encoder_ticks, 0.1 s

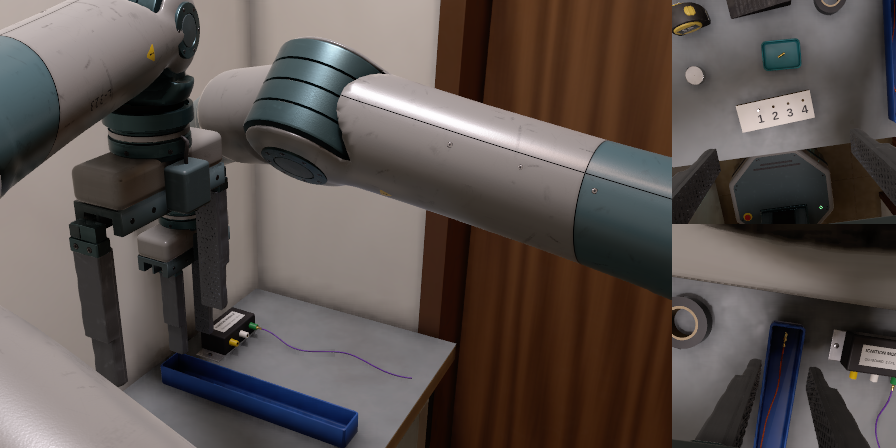R joints 105 -10 134 58 53 65 146, 771 -347 903, 1 0 -100, 0 -100 0, 45. L joints 106 2 -87 78 -75 96 -103, 594 -100 1097, 0 0 -100, 0 -100 0, 128. Torso joints 680. Camera 206 338 1450, 42 -81 -40, -89 -46 1
3245,1938,3575,2710,2648,2792,3706,45,3252,2066,1054,2930,1190,3144,877,128,680

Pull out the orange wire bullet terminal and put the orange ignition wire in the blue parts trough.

3291,1909,3545,2775,2670,2817,3668,55,3251,2066,1054,2929,1190,3144,877,128,680
